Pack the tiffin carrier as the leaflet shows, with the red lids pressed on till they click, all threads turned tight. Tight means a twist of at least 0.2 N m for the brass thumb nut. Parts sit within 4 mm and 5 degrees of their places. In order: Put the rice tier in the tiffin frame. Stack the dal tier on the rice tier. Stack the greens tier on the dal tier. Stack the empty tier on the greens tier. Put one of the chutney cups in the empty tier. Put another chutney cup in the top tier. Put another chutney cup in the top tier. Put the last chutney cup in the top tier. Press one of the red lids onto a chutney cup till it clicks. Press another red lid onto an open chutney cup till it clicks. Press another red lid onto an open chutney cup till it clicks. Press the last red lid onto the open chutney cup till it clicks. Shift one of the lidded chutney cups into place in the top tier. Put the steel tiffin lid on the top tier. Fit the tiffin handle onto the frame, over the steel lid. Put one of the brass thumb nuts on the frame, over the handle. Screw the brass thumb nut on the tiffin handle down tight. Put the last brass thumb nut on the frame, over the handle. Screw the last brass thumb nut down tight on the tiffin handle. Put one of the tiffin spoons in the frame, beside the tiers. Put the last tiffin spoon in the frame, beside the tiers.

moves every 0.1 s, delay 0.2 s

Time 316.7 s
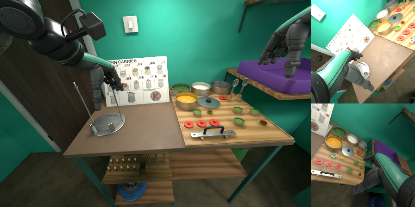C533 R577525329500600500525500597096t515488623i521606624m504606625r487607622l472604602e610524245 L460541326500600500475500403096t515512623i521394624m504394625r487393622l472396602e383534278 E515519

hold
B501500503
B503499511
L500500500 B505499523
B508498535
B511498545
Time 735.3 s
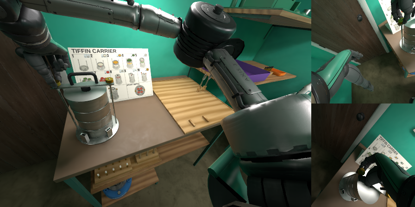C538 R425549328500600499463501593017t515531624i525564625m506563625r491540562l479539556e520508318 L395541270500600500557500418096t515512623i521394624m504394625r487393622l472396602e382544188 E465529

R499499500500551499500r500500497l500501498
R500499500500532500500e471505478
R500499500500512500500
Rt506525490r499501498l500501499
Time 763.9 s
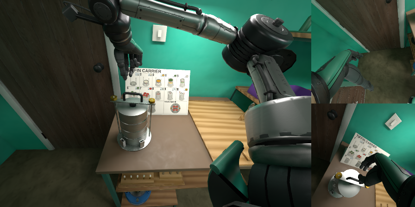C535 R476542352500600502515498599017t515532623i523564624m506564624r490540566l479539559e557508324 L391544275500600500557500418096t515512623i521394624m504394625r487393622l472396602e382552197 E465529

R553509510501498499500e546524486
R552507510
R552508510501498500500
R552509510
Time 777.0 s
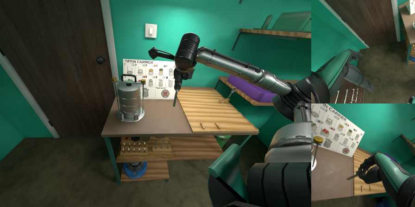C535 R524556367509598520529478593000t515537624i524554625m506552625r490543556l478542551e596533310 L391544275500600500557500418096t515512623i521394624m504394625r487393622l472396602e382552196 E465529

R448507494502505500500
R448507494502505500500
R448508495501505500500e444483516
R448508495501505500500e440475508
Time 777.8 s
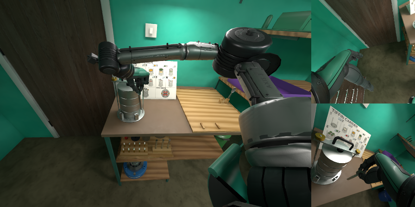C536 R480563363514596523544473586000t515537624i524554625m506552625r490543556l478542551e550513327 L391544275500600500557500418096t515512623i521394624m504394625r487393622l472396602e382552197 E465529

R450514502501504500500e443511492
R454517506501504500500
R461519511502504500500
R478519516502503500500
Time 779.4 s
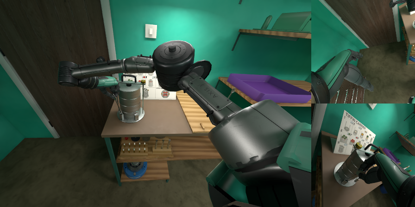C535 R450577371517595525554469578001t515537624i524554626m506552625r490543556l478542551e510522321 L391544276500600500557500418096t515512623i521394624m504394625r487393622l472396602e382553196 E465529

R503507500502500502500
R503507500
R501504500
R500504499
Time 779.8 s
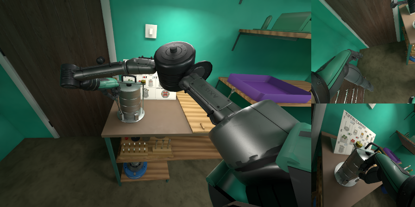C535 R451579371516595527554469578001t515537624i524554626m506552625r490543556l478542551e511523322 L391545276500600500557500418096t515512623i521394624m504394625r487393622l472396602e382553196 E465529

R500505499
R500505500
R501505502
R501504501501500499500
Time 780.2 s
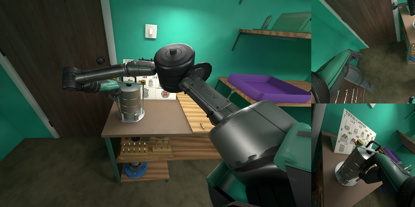C535 R451581371516595527554469578001t515537624i524554626m506552625r490543556l478542551e511524322 L391545276500600500557500418096t515512623i521394624m504394625r487393622l472396602e382553196 E465529

R501503500503500499500
R500502500502500499500
hold
hold
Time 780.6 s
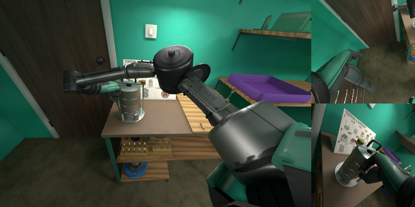C535 R451582372517594529554466577001t514537624i523553626m506553625r490543556l478542551e511525322 L391544276500600500557500418096t515512623i521394624m504394625r487393622l472396602e382553196 E465529

hold
R501503501505500497500t500506498i500499499m499495498r500500501l501500501e496499497
R502506502509500494500t500505498
R502509502511500492500r500499502
R501509502511500492500l500499501
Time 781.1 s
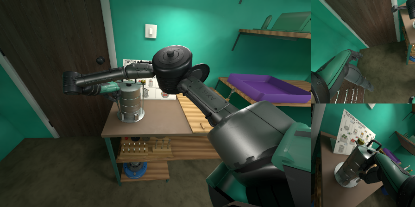C535 R452583372519593532553463576001t514537624i523553625m506553625r490543556l478542551e510525321 L391544276500600500557500418096t515512623i521394624m504394625r487393622l472396602e382552196 E465529

R502510502511500493500
R502510501510500493500i499497499m500494497
R501510501509500494500
R500509500507500495500
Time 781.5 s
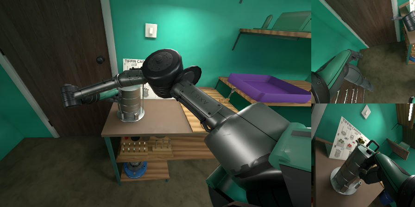C536 R453585374528584546548446569001t514538624i524555625m506554626r490542558l478541552e505528319 L391544275500600500557500418096t515512623i521394624m504394625r487393622l472396602e382552197 E465529

R500507499505500496500t501504499
R500503500503500498500
R500501500
Rt500502500i500497499
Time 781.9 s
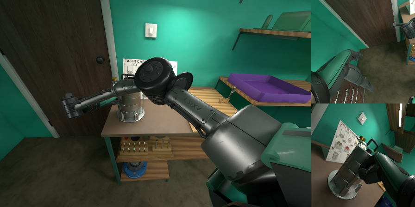C536 R453589374535576555544435562002t514538623i524555626m506555627r490542558l478541552e501532317 L391544275500600500557500418096t515512623i521394624m504394625r487393622l472396602e382552197 E465529

Rm500494497r500500501l501500501
hold
Rt500501500i499498500m500495498
R499501499i499499500m500498499l499500500
Rt500499500i499500500m499500500r500500499l499500499
Rt500498500i500501500m499501500
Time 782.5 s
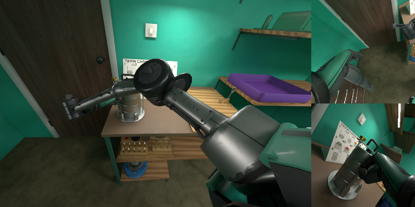C536 R453589374535576555544435562003t515538624i524556626m506555627r490542559l479541553e501533317 L391544275500600500557500418096t515512623i521394624m504394625r487393622l472396602e382552197 E465529

R500498499t500497500i500502499m500501499
R500493499t500497500i500502499m500502499
R500487499i500502499m500502499
R499484498t500501500i500502500e499488498
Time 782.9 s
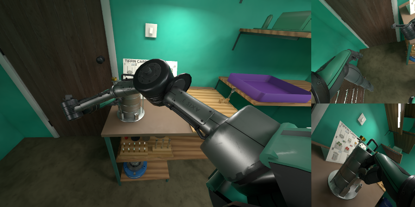C536 R453588374535576555544435562008t514535624i524558626m506558627r490542558l478541552e501532317 L391544275500600500557500418096t515512623i521394624m504394625r487393622l472396602e382552196 E465529

R498482497t500501500i500502500m500503499r500500502l501499502
R495480493t501500500i500501500r500499504l501499504
R494478491m501501499l501499503
R498477494
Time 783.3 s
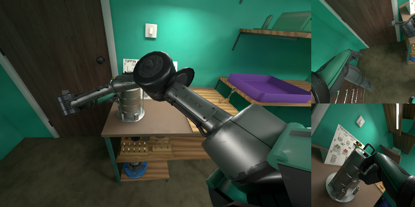C535 R452582373535576555544435562010t514535624i524560625m506560626r490542559l478540553e501529316 L391544275500600500557500418096t515512623i521394624m504394625r487393622l472396602e382552197 E465529

R504474500r500500502l500500502
R512469506t500499500r500500502
R518463509e521473505 Le500499500
R524460511r500500502l501500502e526472506
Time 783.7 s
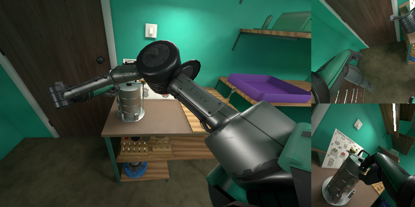C536 R452571371535576555544435562011t515534624i524560625m507561625r490541562l478539557e503523316 L391544275500600500557500418096t515512623i521394624m504394625r487393622l472396602e382552196 E465529

R527460512r500500502e529474506
R528463513e530476504
R527467513r500499501l500500501e529478502
R524480511r500499501
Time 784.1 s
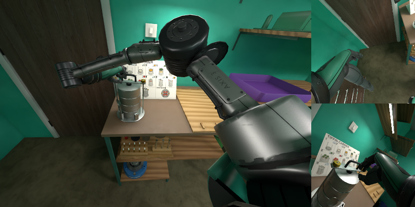C536 R463554376535576555544435562012t515534624i524560625m507561625r490541565l479539559e513512319 L391544275500600500557500418096t515512623i521394624m504394625r487393622l472396602e382552196 E465529

R518490508
R510498504
hold
hold
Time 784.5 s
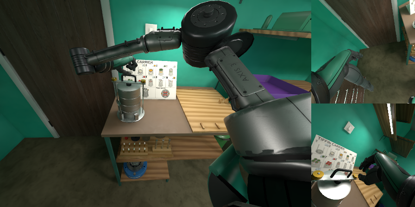C536 R472547380535576555544435562012t515534624i524560625m507561625r490540566l479539560e524505320 L391544275500600500557500418096t515512623i521394624m504394625r487393622l472396602e382552196 E465529

hold
hold
hold
B499498500
B498494500
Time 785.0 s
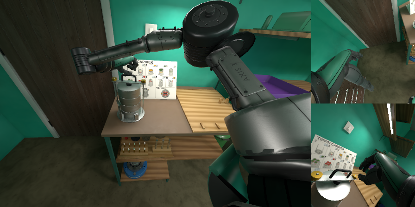C535 R472547380535576555544435562012t515534624i524560625m507561625r490540566l479539560e525505320 L391544275500600500557500418096t515512623i521394624m504394625r487393622l472396602e382552196 E465529

B495486500
B492479500
B490472500
B488465500
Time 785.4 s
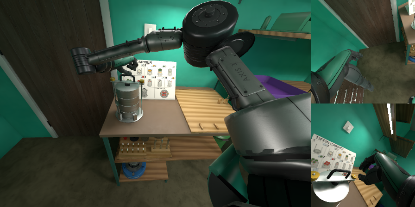C535 R472547380536575555543434562012t515534624i524560625m507561625r490540566l479539560e524505320 L391544275501600500557500418096t515512623i521394624m504394625r487393622l472396602e382552196 E465529

B486459500
B484456500
B482452499
R501499500 B481449499
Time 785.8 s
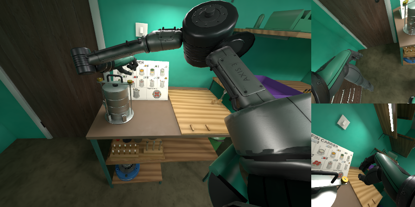C535 R472547380535576555544435562012t515534624i524560625m507561625r490540566l479539560e522505320 L391544275501600500557500418096t515512623i521394624m504394625r487393622l472396602e380552196 E465529

B481447500
B481446500
B481446500
B481448500
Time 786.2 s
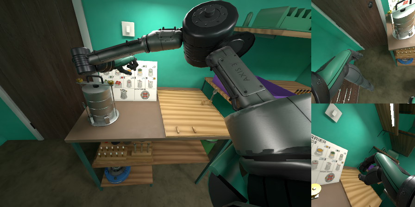C535 R472547380535576555544435562012t515534624i524560625m507561625r490540566l479539560e524505321 L391544275500600500557500418096t515512623i521394624m504394625r487393622l472396602e382552196 E465529

B482450500
B483453499
B485457499
B487463500
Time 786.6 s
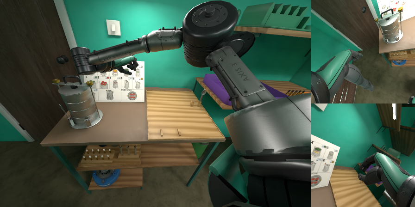C536 R472547380535576555544435562012t515534624i524560625m507561625r490540566l479539560e522505320 L391544275500600500557500418096t515512623i521394624m504394625r487393622l472396602e379552196 E465529

B489468500
B491474500
B493481500
B496489500
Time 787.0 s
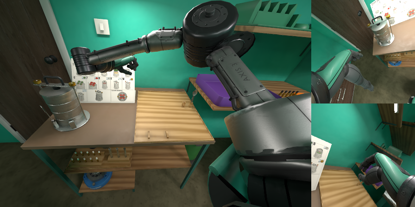C536 R472547380535576555544435562012t515534624i524560625m507561625r490540566l479539560e523505320 L391544275500600500557500418096t515512623i521394624m504394625r487393622l472396602e380552196 E465529

hold
hold
hold
hold
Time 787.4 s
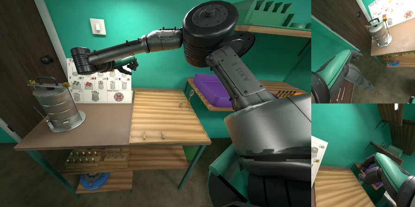C536 R472547380535576555544435562012t515534624i524560625m507561625r490540566l479539560e524505320 L391544275500600500557500418096t515512623i521394624m504394625r487393622l472396602e381552196 E465529

hold
hold
hold
hold
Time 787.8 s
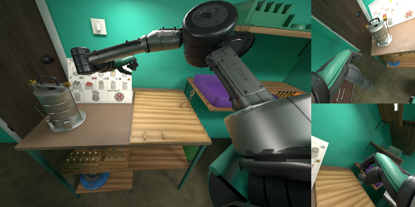C536 R472547380535576555544435562012t515534624i524560625m507561625r490540566l479539560e524505320 L391544275500600500557500418096t515512623i521394624m504394625r487393622l472396602e381552196 E465529

hold
hold
R515503505498497501500t500496500i500504500m500504500
R530506511495494501500t500494500i500506500m500506500
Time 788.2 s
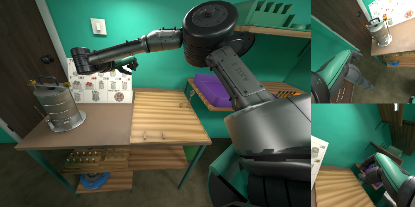C536 R472547380535576555544435562012t515534624i524560625m507561625r490540566l479539560e525505321 L391544275500600500557500418096t515512623i521394624m504394625r487393622l472396602e382552196 E465529

R543508517493492502500
R549509519492491502500e560498503
R551511519491490502500e565507501
R550511519490490502500e569526502
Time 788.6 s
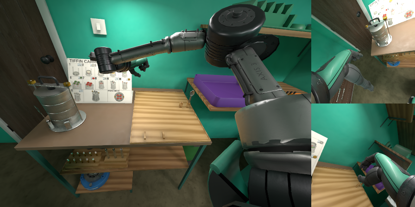C536 R488551387528581551537442572023t515528624i524566625m507566625r490540566l479539560e545505323 L391544275500600500557500418096t515512623i521394624m504394625r487393622l472396602e382552196 E465529

R550512519490490502500e568538499
R551512520491490502500e563541492
R552512521492490503500e556537485
R553512521492491503500
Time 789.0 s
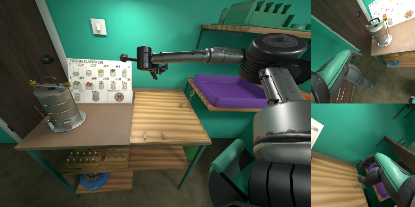C535 R506556394519588543528453583023t515528624i524566625m507566625r490540566l479539560e567514323 L391544275501600500557500418096t515512623i521394624m504394625r487393622l472396602e382552196 E465529

R552511520492491502500
R551513520491490502500
R550513520491490502500
R551514520492490502500
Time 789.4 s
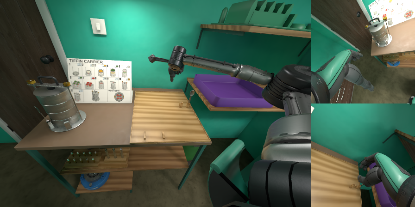C536 R529561403511594534517465592023t515528624i524566625m507566625r490540566l479539560e588528316 L391544275500600500557500418096t515512623i521394624m504394625r487393622l472396602e382552196 E465529

R551514520492490502500
R550515521492490502500
R548516520492490502500
R544517518492491502500
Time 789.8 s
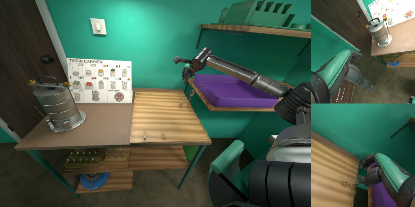C536 R550568411504598522503478597023t515528624i524566625m507566625r490540566l479539560e598536308 L391544275500600500557500418096t515512623i521394624m504394625r487393622l472396602e382552196 E465529

R533519513494493501500
R521518509496495500500
R510512504498497500500
R503505501
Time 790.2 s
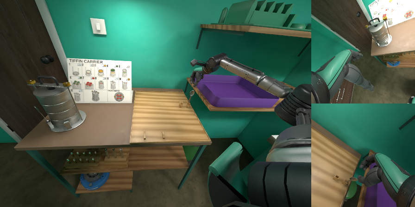C536 R567576417499599511492489599023t515528624i524566625m507566625r490540566l479539560e598537308 L391544275500600500557500418096t515512623i521394624m504394625r487393622l472396602e382552196 E465529

R500502499
hold
hold
hold
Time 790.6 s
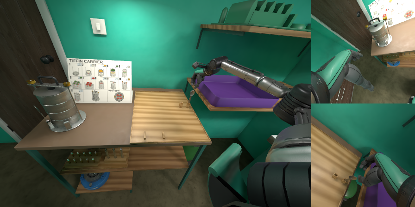C536 R568579418499599510490490599023t515528624i524566625m507566625r490540566l479539560e598537308 L391544275500600500557500418096t515512623i521394624m504394625r487393622l472396602e382552196 E465529

R497510495
R494521491
R496524493
R499521497
R500513500
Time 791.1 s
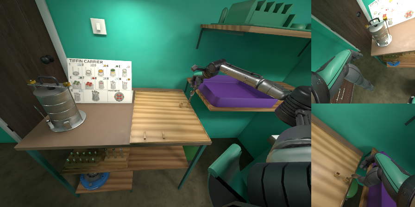C536 R567584416499599510490490599023t515528624i524566625m507566625r490540566l479539560e599538307 L391544275500600500557500418096t515512623i521394624m504394625r487393622l472396602e382552196 E465529

R500506500
hold
hold
hold
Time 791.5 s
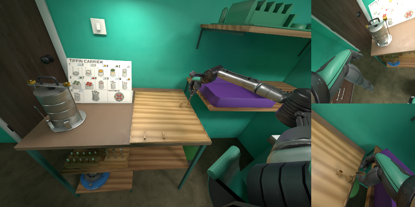C536 R567589416499599510490490599023t515528624i524566625m507566625r490540566l479539560e599539307 L391544275500600500557500418096t515512623i521394624m504394625r487393622l472396602e382552196 E465529

Rt500504500i500495500m500495500
hold
Ri500495500m500495500
Rt500503500i500495500m500495500
Rt500503500i500495500m500495500
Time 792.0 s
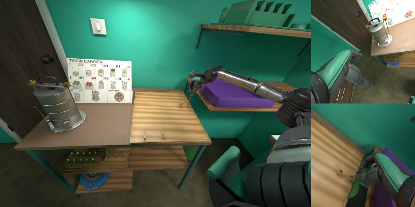C536 R567589416499599510490490599017t515530624i524563625m507563625r490540566l479539560e599539307 L391544275500600500557500418096t515512623i521394624m504394625r487393622l472396602e382552196 E465529

Ri500495500m500495500
Rt500503501i500494500m500494500
Rt500503501i500495500m500495500
Rt500504500i499495500m500494500
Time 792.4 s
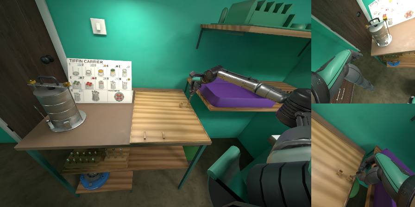C536 R567589416499599510490490599008t515534624i524557625m507557625r490540566l479539560e599539307 L391544275500600500557500418096t515512623i521394624m504394625r487393622l472396602e382552196 E465529

Rt500506500
Rt500505498i499498499m499498499
Rt501510497i499496498m499497497r500501498l500500498
Rt501513495i499494497m499495496r500500497l501500497
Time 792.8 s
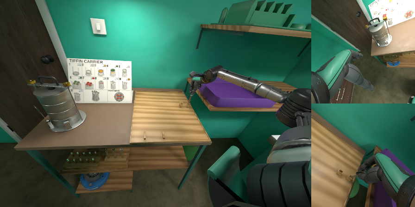C536 R567589416499599510490490599002t515535625i524553626m507553626r490540566l479539560e599539307 L391544275500600500557500418096t515512623i521394624m504394625r487393622l472396602e382552196 E465529

hold
R500496500m500493497r500500497l501501497
R500489500i498494498r500500497
R500480500l500500498
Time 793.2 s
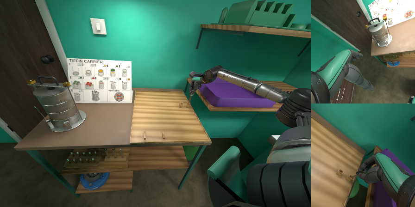C536 R567589416499599510490490599000t515537624i524552625m506553625r490540563l479539557e599539307 L391544275500600500557500418096t515512623i521394624m504394625r487393622l472396602e382552196 E465529

R500472500t501512496r500500497l500500498
R500470500
R500474500r500501497l500501498
R500483500
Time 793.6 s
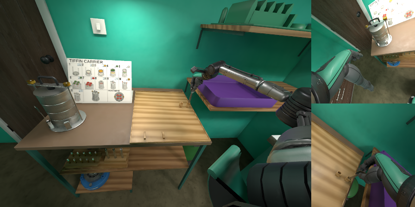C536 R567582416499599510490490599000t515537624i524552626m507552625r491540560l479540554e599538307 L391544275500600500557500418096t515512623i521394624m504394625r487393622l472396602e382552196 E465529

hold
R500500500r499501498l500501498
hold
hold
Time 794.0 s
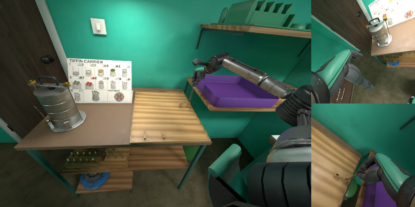C536 R567574416499599510490490599000t515537624i524552626m507552625r491541558l479541552e599537307 L391544275500600500557500418096t515512623i521394624m504394625r487393622l472396602e382552196 E465529

Rr500502499
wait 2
R488494494501499500500
R475489488501498500500
R464489482501496500500
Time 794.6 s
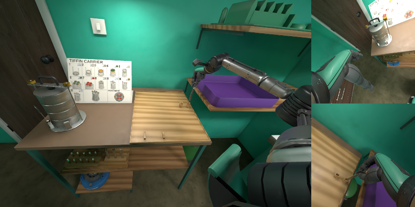C536 R567575416499599510490490599000t515537624i524552626m507552625r490543556l478542551e599537307 L391544275500600500557500418096t515512623i521394624m504394625r487393622l472396602e382552196 E465529

R456492479501496501500
R452494477501496501500
R451496477501495501500
R451497477502495501500
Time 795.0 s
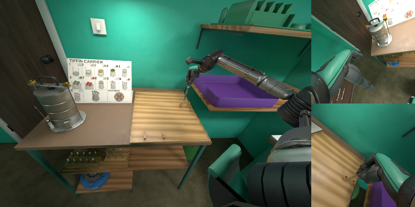C536 R553571409498599512486488598000t515537624i524552626m507552625r490543556l478542551e600538306 L391544275500600500557500418096t515512623i521394624m504394625r487393622l472396602e382552196 E465529

R451498477502496501500
R451498477501496501500
R451498477501495500500e489488511 Le500501500
R451499477501495500500
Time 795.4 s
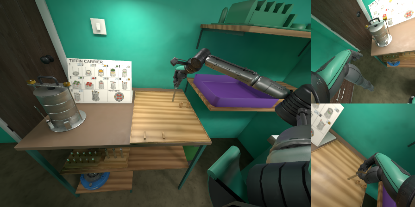C536 R531570399496599515480485597000t515537624i524552626m507552625r490543556l478542551e598537308 L391544275500600500557500418096t515512623i521394624m504394625r487393622l472396602e382552196 E465529

R452497478502496501500
R451501477501496501500
R451500478501495501500
R451500478501495501500e476485515
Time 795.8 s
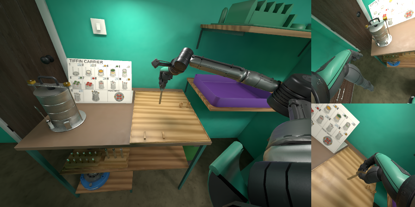C536 R510569389495598517474482595000t515537624i524552626m507552625r490543556l478542551e592532313 L391544275500600500557500418096t515512623i521394624m504394625r487393622l472396602e382552197 E465529

R451500478501496501500e471484516
R451500477502496501500e469485515
R451501477502495501500e467487514
R451501479501495501500e465488513
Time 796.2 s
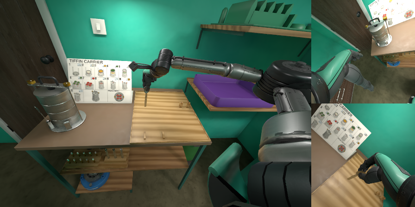C535 R488569380492598518468480593000t515537624i524552626m507552625r490543556l478542551e581526320 L391544275500600500557500418096t515512623i521394624m504394625r487393622l472396602e382552196 E465529

R451500479501496501500e461489512
R451501478502496501500e459490510
R451502479502495501500e458493508
R451501479502495501500e458493505
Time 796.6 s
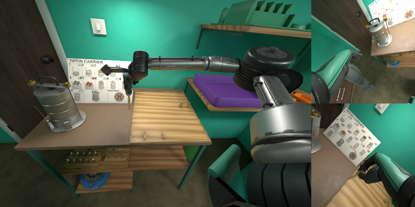C536 R464570369490597520461477589000t515537624i524552626m507552625r490543556l478542551e561519327 L391544275500600500557500418096t515512623i521394624m504394625r487393622l472396602e382552196 E465529

R451502479502496501500
R451502480502496501500
R450501480501495501500e455498498
R451502480501495501500e454499495
